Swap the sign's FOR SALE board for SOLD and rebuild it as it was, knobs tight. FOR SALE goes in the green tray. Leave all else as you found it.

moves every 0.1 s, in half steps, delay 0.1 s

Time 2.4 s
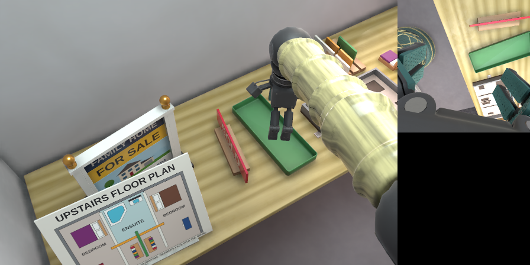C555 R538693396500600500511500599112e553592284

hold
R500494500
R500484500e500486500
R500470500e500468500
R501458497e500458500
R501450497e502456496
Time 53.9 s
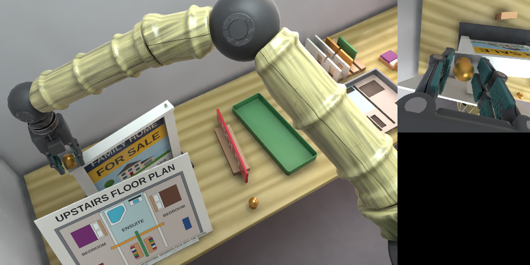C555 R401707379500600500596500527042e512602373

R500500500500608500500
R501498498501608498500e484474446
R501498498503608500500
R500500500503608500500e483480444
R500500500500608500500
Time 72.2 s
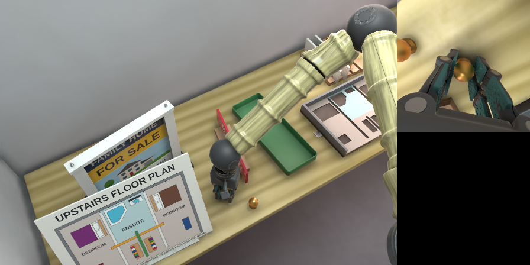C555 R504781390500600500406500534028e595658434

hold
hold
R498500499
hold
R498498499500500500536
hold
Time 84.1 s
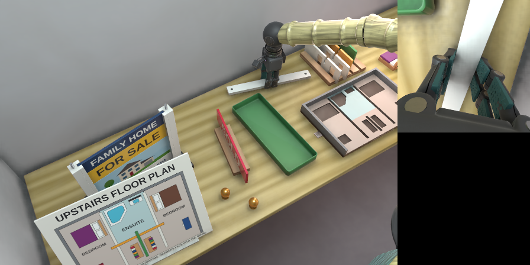C555 R553784512500600500478500598036e630668430

hold
hold
R504502488498502499521
hold
hold
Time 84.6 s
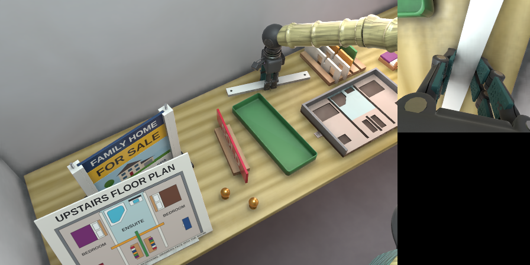C555 R552784512500600501478499598041e630668430

hold
hold
hold
R505486491
R505462491
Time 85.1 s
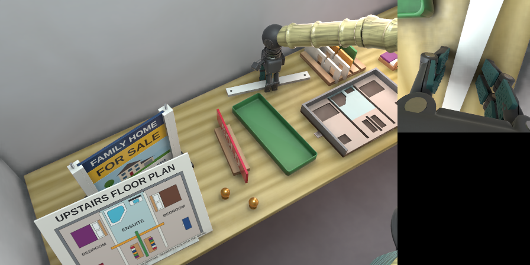C555 R553784512500600501479499598057e630668430

R497438485497498500500
R486422476497494500500e497502500
R470418461498492499500
R452428444497492498500
R438434436497492498500
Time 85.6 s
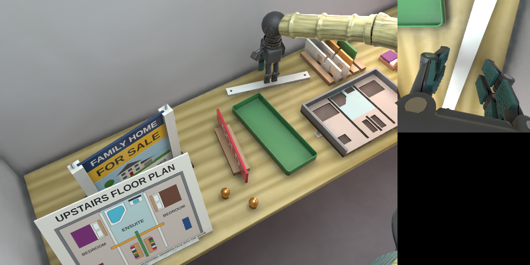C555 R548765507499600501475499597057e637669428

R434434435497492498500
R435434434498494499500
R434436435498494499500
R436438439497492500500
R436436439497492500500
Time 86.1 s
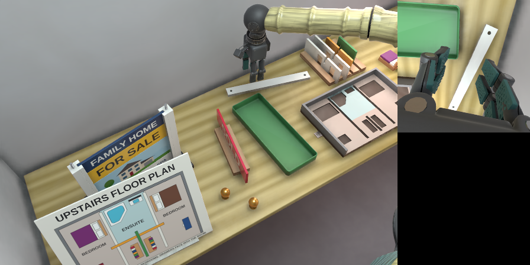C555 R530746491500600501469499595057e632662429

R436436439497492500500e467478507
R436434442498492499500e464480507
R435436444498492499500
R435436444497494500500
R437438445497494500500
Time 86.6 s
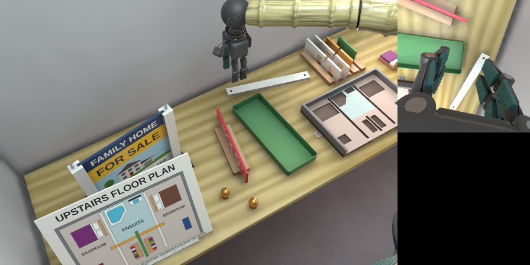C555 R512727474500600501462499592057e622651430

R440436447499492502500
R438438449499492502500
R438440449498494499500
R437444448498494499500e458474498
R435452446499492502500
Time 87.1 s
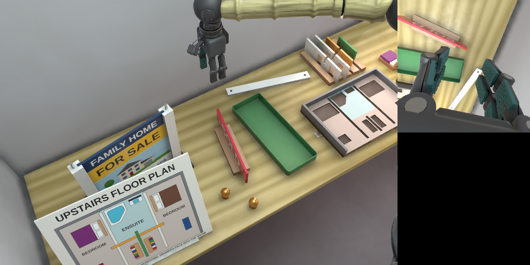C555 R494708458501600501456500590057e608639429

R435462446499492502500
R434466448499492502500
R432474444499492502500e436466490
R425480433499492502500e432470489
R420484424500492500500e426472487
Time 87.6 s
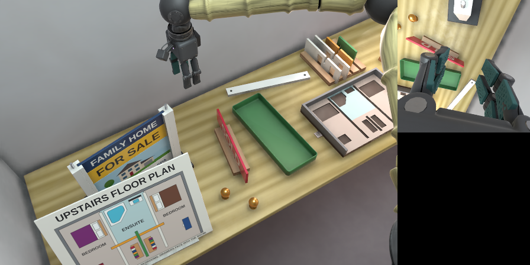C555 R474699441500600500449500586057e591630427

R417488422500492500500e421474484
R417498424500492500500e422480482
R419506426500494500500e421484481
R422514431499494502500e421486478
R424514432499492502500e422490476
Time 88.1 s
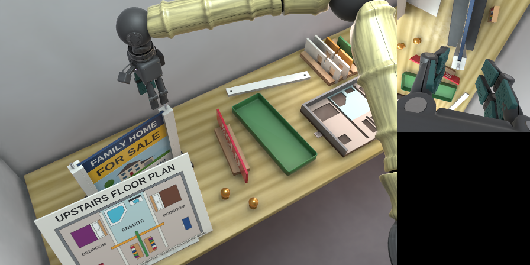C555 R451698420501600500443500582057e568623421

R424512432499492502500e423494475
R426508432500494503500e426494475
R444512445502496501500e441498479
R466518468500496500500
R484520488
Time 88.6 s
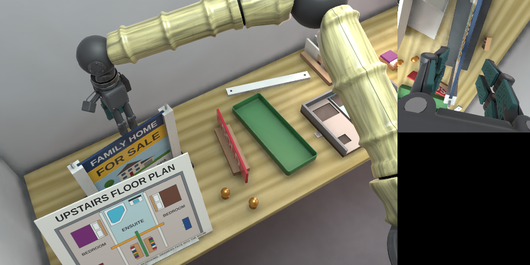C555 R433702404501600500438500579057e550623415

hold
hold
hold
hold
R501520498500500500467
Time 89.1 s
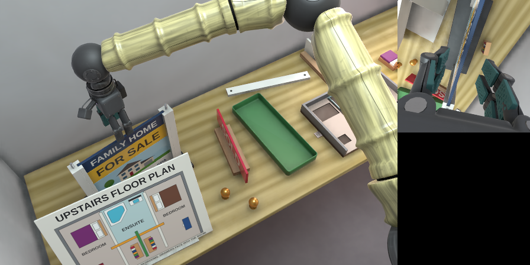C555 R432703403500600500438500578057e549623415

R501540498500502500500
R501550498
R500548497e492522507
R500544497502502501500e497522508
R501540498
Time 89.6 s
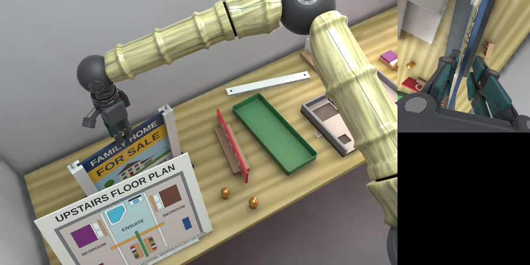C555 R432715403500600500439500579024e547628416

R501524498
hold
hold
hold
R500498500500500500476
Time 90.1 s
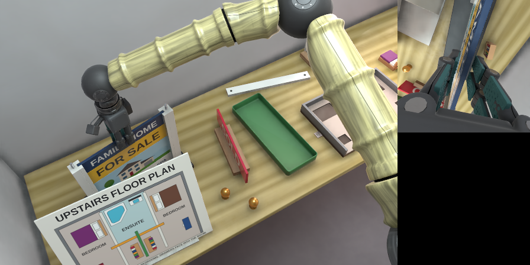C555 R432719403500600501439500579024e547629416

hold
hold
hold
R500496497
R500480497
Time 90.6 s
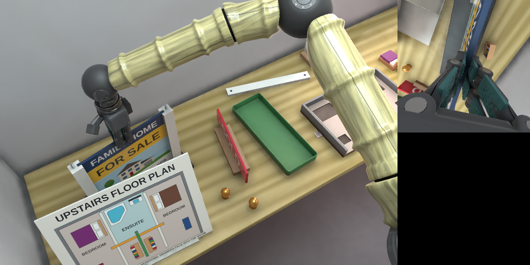C555 R432719403500600501439500579008e547629416

R500462497
R501450498
R501446498e510484497
R500450497
R500458500
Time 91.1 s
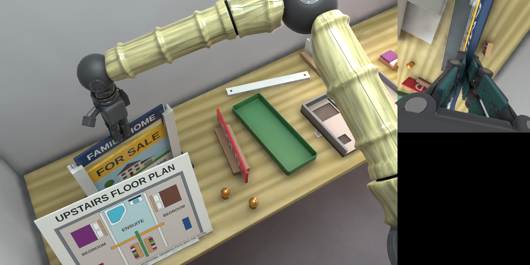C555 R432708403500600500439499579008e549624415

R501476498
R500492497
hold
hold
hold
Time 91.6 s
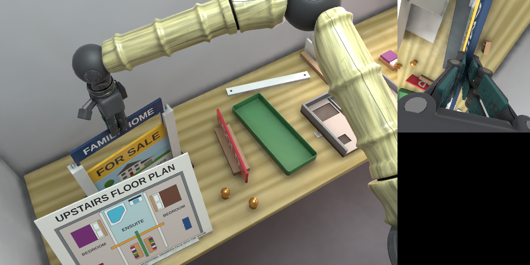C555 R432704403500600500439500579008e549622415

hold
R501478498
R502458501500504500500
R511446506500514500500e518484499
R524448514500526500500
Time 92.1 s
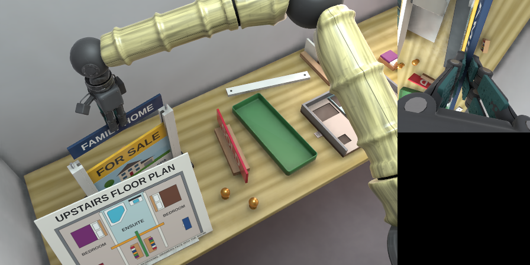C555 R433696404500600500443500582008e552620414

R548460536500532500500
R570474553500536500500
R583482560498540499500e584502526
R584484561498540499500
R584486561500540500500
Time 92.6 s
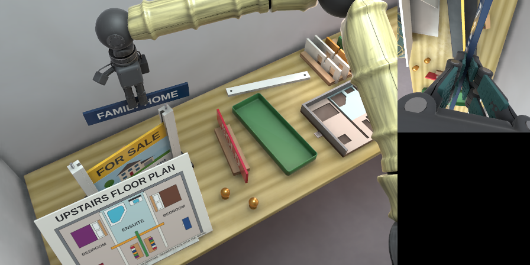C555 R452689418499600500475500597008e571618419

R584490561501540498500
R584504559501544498500e580518518
R579524558501548498500e575526518
R570550553498548499500e565532518
R558570543498548499500e550534517
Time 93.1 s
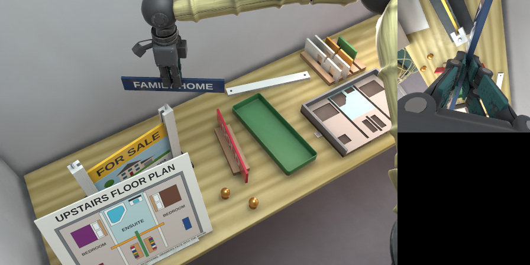C555 R474694434499600500518500598008e593623424

R543586529501546498500e532536515
R529594521501542498500e519534512
R523600516500540500500e511532511
R520600513500538500500e504530511
R515600510502538501500e497528510
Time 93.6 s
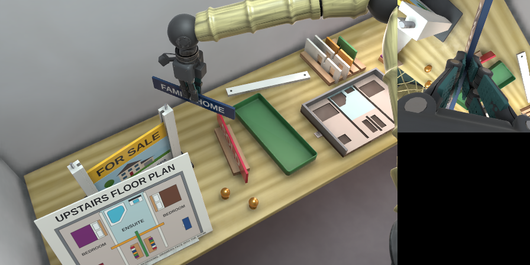C555 R483721441500600500556500583008e598632428

R512604507502540501500e493528509
R509602505500540500500e485526509
R506602502500538500500e478526508
R503602500500538500500e471526508
R502604497502540501500e467528507
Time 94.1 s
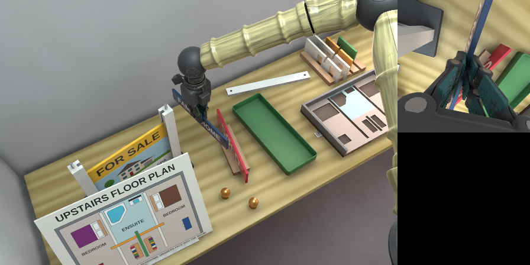C555 R485750442501600500583499556008e592640430

R500602497502538501500e465528506
R498596499500534500500
R500578500499522502500
R500556497
R500536497502500501500
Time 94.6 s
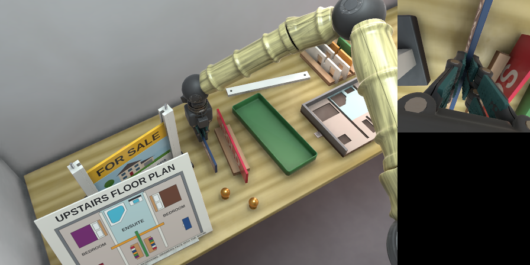C555 R485774443500600499594500534008e583647431

R501524498e490516503
R500510497e499508502
R501502498e502504501
Re500500500
hold
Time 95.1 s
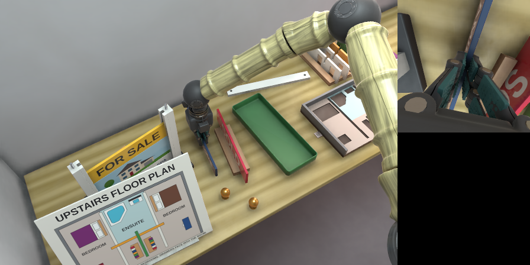C555 R485777442500600500594500534008e581648432

hold
hold
hold
R500502497500500500540
R498502499500500500540
R500502500500500500540
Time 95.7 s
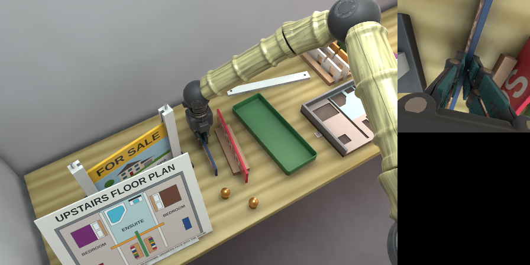C555 R485778442500600500594500534029e581648432

R500498500500500500528
hold
hold
R500484497
R500460497
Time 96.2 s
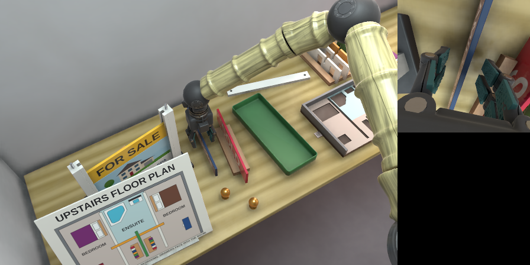C555 R485777442500600500594500534057e582648431

R500434497500492500500e530480498
R500414500500478500500e540478498
R500402500500468500500e541474497
R498396499500460500500e538472494
R498392499501458498500e536472493
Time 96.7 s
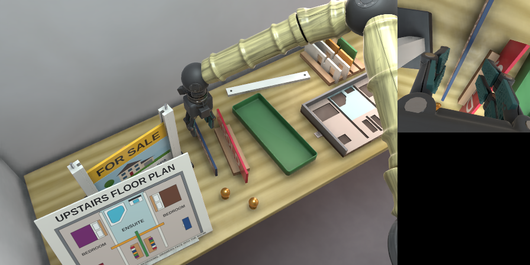C555 R485753443499600500584501555056e592641430

R498392499500458497500e533474493
R498392499498458499500e529476492
R500394500500458500500e526478493
R500394497501456498500e522476492
R495392496501456498500e513472490
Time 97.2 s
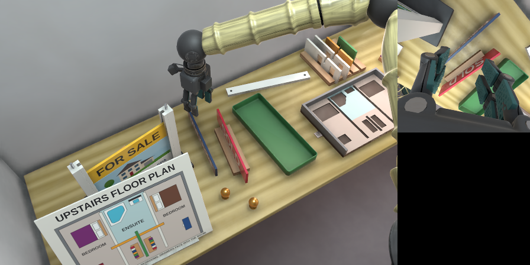C555 R485724442499600500555500583057e601634429

R486396489500458497500e500470490
R472400478498458499500e483466489
R456414468500456500500e466460486
R441426456501454498500e448462485
R428450446501454498500e433468485
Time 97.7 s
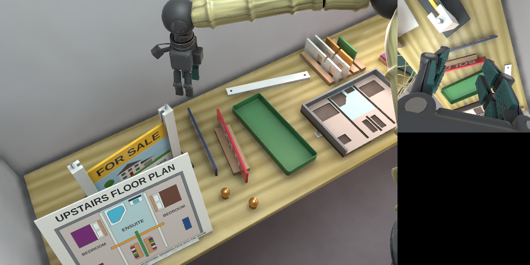C555 R476698436500600500516500599057e595625425

R420478440500454500500e423474485
R417500437500456500500e417482486
R416510436500458500500e414490486
R414514437499460502500e414494483
R416516436499458502500e414498480
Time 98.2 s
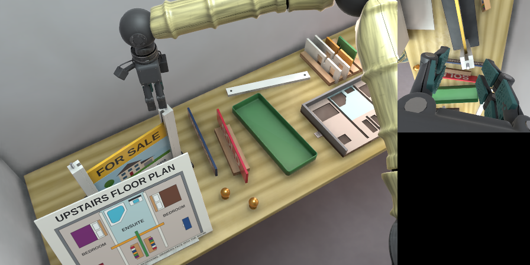C555 R453697419500600500474500597056e572620421

R416514436500458500500e415502479
R419514438502460501500e418506478
R431516448500466503500
R453520463499472502500
R473530479499482502500
